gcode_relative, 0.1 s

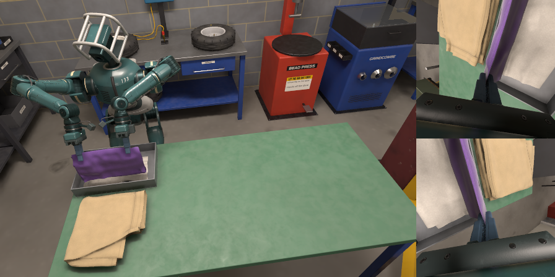R 574 -131 1007, 51 -1 -86, 86 -3 51, 3. L 580 76 1014, 50 -2 -86, -86 4 -50, 3. Base. Camera 1434 325 1823, -72 9 -69, 17 98 -5

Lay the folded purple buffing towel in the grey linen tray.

T1 G91 G1 X1.5 Y-0.6 Z-2.6 A0.0 B0.0 C0.0 S0.0
T2 G91 G1 X1.6 Y-0.8 Z-2.4 A0.0 B0.0 C0.0 S0.0
